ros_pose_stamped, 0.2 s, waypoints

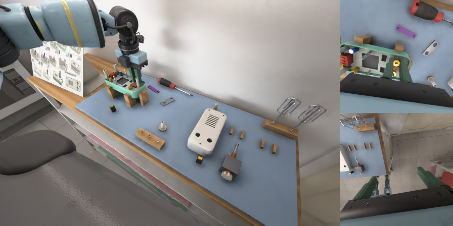R 417 -350 297, -1 0 -100, 0 -100 0, 110. L 557 361 109, 1 0 -100, -12 -99 0, 16. Base. Head 25 48. Camera 186 33 427, 61 28 -74, 42 -91 0
right_pose: {position: {x: 0.4170, y: -0.3498, z: 0.2975}, orientation: {x: -1.000, y: 0.000, z: 0.003, w: 0.002}}
right_gripper: {position: 0.1100}
left_pose: {position: {x: 0.5571, y: 0.3608, z: 0.1088}, orientation: {x: 0.998, y: -0.060, z: 0.003, w: 0.000}}
left_gripper: {position: 0.0163}
base: {forward: 0.0000, left: 0.0000, turn_left: 0.000}
head: {pan: 0.437, tilt: 0.838}

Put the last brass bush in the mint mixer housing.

right_pose: {position: {x: 0.4167, y: -0.3499, z: 0.2976}, orientation: {x: -1.000, y: 0.000, z: 0.000, w: 0.000}}
left_pose: {position: {x: 0.5571, y: 0.3608, z: 0.1038}, orientation: {x: 0.998, y: -0.060, z: 0.003, w: 0.000}}
left_gripper: {position: 0.0133}
base: {forward: 0.0001, left: 0.0000, turn_left: 0.000}
head: {pan: 0.434, tilt: 0.838}
